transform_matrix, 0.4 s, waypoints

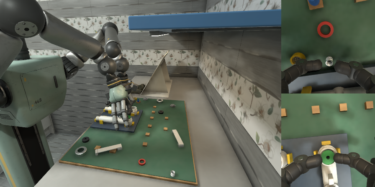R 510 14 59, 37 -11 -92, -4 -99 10, 16, tips 0 -18 128, 23 82 143, 0 16 131, -23 82 143. L 437 178 21, 0 0 -100, 97 -25 0, 18, tips 0 19 129, 23 -102 129, 0 -17 131, -23 -101 131. Base. Camera 684 -533 397, -20 91 -37, 98 20 -2
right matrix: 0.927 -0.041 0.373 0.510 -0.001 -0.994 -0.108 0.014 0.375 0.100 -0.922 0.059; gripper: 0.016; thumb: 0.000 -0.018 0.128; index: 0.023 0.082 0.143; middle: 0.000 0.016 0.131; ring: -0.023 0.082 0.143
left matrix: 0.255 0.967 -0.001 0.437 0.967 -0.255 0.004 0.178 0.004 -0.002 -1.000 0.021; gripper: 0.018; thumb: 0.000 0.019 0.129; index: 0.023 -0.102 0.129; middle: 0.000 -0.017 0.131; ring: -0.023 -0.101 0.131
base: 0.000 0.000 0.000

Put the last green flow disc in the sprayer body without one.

right matrix: 0.927 -0.040 0.373 0.510 0.001 -0.994 -0.109 0.014 0.375 0.102 -0.922 0.058; gripper: 0.012; middle: 0.000 0.014 0.131
left matrix: 0.255 0.967 -0.001 0.438 0.967 -0.255 0.004 0.177 0.003 -0.002 -1.000 0.021; gripper: 0.011; thumb: 0.000 0.015 0.129; middle: 0.000 -0.012 0.131; ring: -0.023 -0.103 0.128
